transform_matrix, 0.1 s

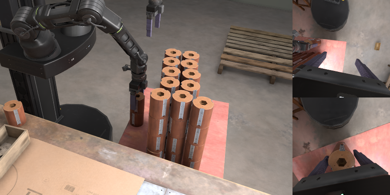R 482 6 145, 0 0 -100, 0 100 0, 92. L 449 280 423, 0 0 -100, 0 100 0, 110. Camera 938 -1107 1101, -27 74 -61, 93 37 4
right matrix: -1.000 0.001 -0.005 0.482 0.001 1.000 -0.001 0.006 0.005 -0.001 -1.000 0.145; gripper: 0.092
left matrix: -1.000 0.000 -0.002 0.449 0.000 1.000 0.000 0.280 0.002 0.000 -1.000 0.423; gripper: 0.110

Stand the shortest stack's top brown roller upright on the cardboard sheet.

right matrix: -1.000 0.000 0.001 0.482 0.000 1.000 0.000 0.007 -0.001 0.000 -1.000 0.140; gripper: 0.057
left matrix: -1.000 0.000 -0.001 0.449 0.000 1.000 0.001 0.280 0.001 0.001 -1.000 0.423
